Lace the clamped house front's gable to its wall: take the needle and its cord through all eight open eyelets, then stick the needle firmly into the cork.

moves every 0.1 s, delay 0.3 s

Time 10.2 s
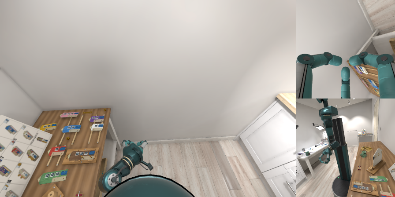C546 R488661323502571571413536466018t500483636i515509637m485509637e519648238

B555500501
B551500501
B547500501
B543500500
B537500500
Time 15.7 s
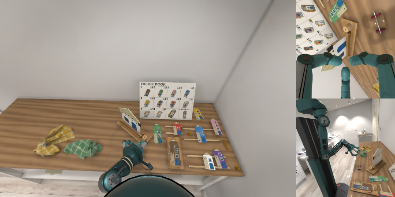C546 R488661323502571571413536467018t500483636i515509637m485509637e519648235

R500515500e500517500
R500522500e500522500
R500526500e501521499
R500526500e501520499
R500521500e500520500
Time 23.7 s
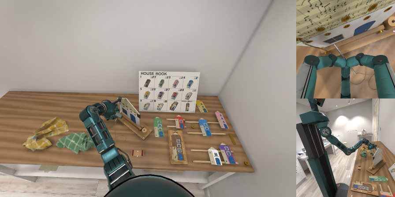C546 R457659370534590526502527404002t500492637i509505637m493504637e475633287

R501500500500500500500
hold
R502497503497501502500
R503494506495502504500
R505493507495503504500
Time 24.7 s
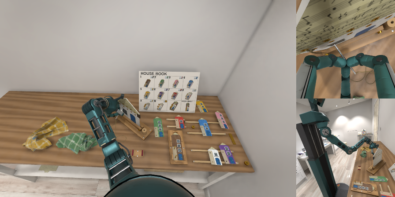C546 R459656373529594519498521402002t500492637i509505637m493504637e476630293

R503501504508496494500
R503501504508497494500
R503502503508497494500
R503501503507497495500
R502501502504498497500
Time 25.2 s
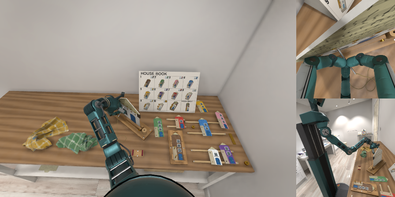C546 R462656376534590528504529404002t500492637i509505637m493504637e477632290

hold
hold
Ri504502502
Ri502501499
Ri504503503
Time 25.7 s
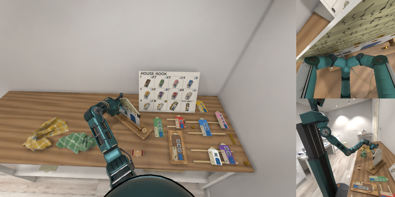C546 R463656377539584538510537408002t500492637i509505637m493504637e478634287

Ri505503503
Ri505503503
Ri505503503
Ri505503503
Ri505503503
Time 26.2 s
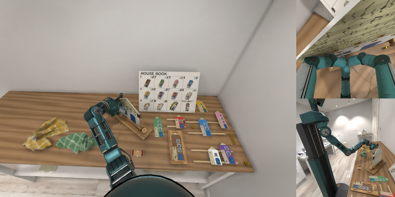C546 R463657377539584538510537408005t500492637i514508640m493504637e478634287

Ri505503502
Ri505503502
Ri505503502
Ri505503502
Ri505503501
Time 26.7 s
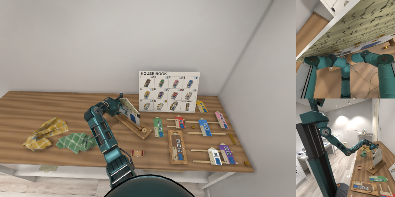C546 R463657377539584538510537408010t500492637i520512643m493504637e478634287

R499500500
R497499500i504502500
R494493498501499499500i506503501
R491489494503499497500
R492495490509497491500i502501501
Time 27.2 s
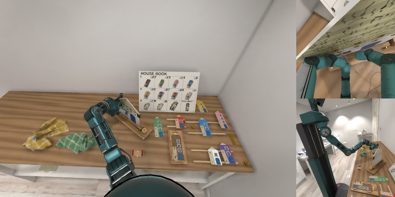C546 R462657377539584538510537408016t500492637i528516645m493504637e477634287

R494503488514494486500i499499501
R495507487517492484500i498499501
R496507487517491483500
R497508486516491483500i499500501m504498496
R497507486516490483500i500500501
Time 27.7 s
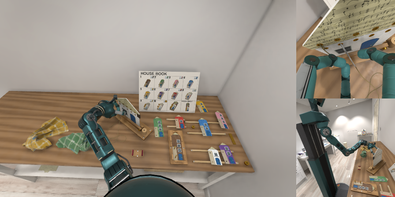C546 R459654373548570553523548415019t500491637i531518647m493504637e478639278

R497506486516489483500
R498506486515489482500i501500501
R499505486514489482500
R499504485514488483500i501501501
R499503487512489485500i501501501
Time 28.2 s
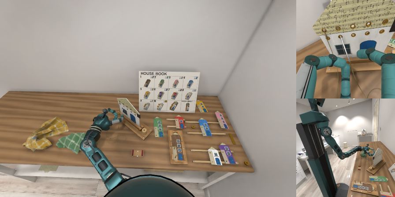C546 R457657366552534578554559439017t500492636i531518648m494504636e486645264

R500502489510491487500
R500501494506494492500i501501501
R500500498502498497500
Ri501501501
Ri501501501
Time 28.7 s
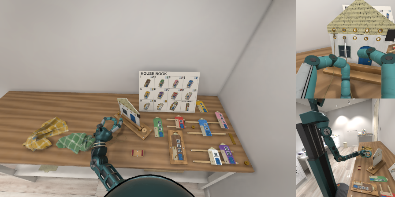C546 R456658360541502591578551464018t500493636i532519649m494504636e494648257

Rm503498498
R500500500t500494506i506503503m496502505
Rt500475518i517510505m475514518
Rt500451520i530518503m453527520
Rt500436511i531518500m446531513
Rt500456502i520512498m460523502
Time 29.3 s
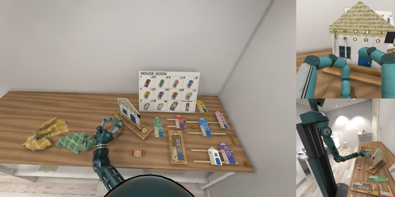C546 R456658360540501592579550465025t500490639i537521652m492505638e494648257

Rt500473496i512507497m476514496
Rt500487497m486508496
Rt500494498
Rt500495499
hold
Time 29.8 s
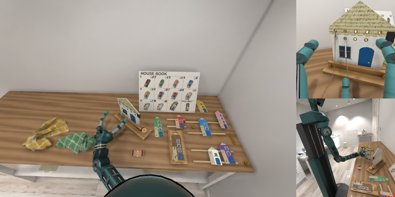C546 R456658360540501592579550465141t500423654i571541653m433538654e494648257

Rt500505500i497498500m502499500
R501501502t500513500i492495500m508496500
R502503504i490494500m510494500
R502504505t500508499i490494499m509495499
R502503504500499500500t500505500i490494500m509495500
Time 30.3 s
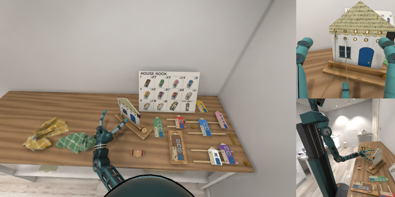C546 R456658360540501592579550465146t500420653i571541653m429541653e494648257

R502503504t500504500i490494500m510494500
R502503504t500505500i489494500m510494500
R501502504t500506500i490494500m510494500
R502502504t500507500i490494500m510494500
R502502505t500508500i489494500m510494500
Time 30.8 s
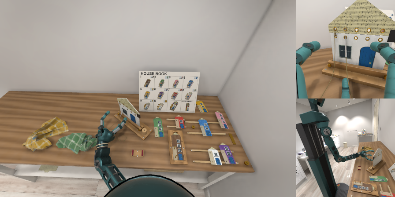C546 R457660362539501592579550465113t500433653i555532652m444532653e493648259

R502502505t500508500i490494500m510494500
R502502505t500508500i490494500m510494500
R502501505t500509500i490494500m510494500
R502501505t500509500i490494500m511494500
R502501505t500511500i490494500m511494500
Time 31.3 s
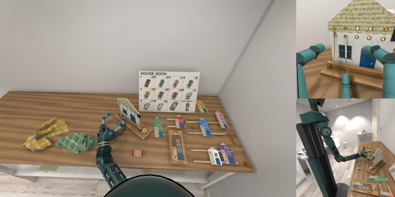C546 R458661365539501592579550465083t500444653i539523652m459524653e492648260

R502500505t500512500i490494500m511494500
R502498505t500513500i490494500m511494500
R502498505t500513500i490494500m511494500
R502497504t500513500i495497500m505497500
R502497504t500513500i496498500m505497500
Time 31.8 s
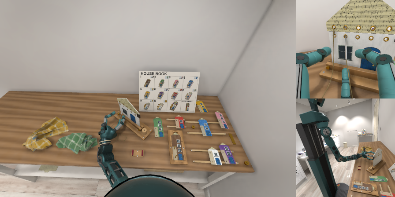C546 R459661367539501592579550465049t500460653i525514653m474515653e492647262

R502497504t500503499i497498499m504498499
Rt500506497i488493495m512493495
Rt500505500i499499500m501500500
Rt500507498i495497497m506497497
Rt500499501i505503502m495503502
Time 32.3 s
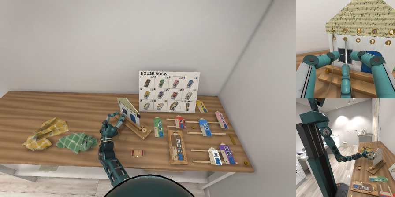C546 R460660370539501592579550465026t500476653i517510653m483510653e492647262

Rt500501500i496498500m504498500
Rt500505501i496497500m504497500
Rt500505501i496497500m504497500
Rt500505501i496497500m504497500
Rt500506501i496498500m504498500
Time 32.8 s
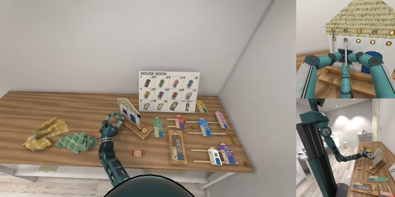C546 R460660370539501592579550465016t500480652i512507651m488507652e492647262

Rt500507500
hold
Rt500507498i497498499m503498499
Rt500509497i495497499m505497498
Rt500510495m506496497
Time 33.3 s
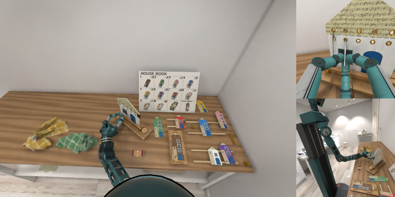C546 R460660370539501592579550465002t500489654i507504652m493504652e492647262

Rt500511494i494496498m508496496
Rt500511493i492495496m508495495
Rt500510493i491495495
hold
R499496500499501500500
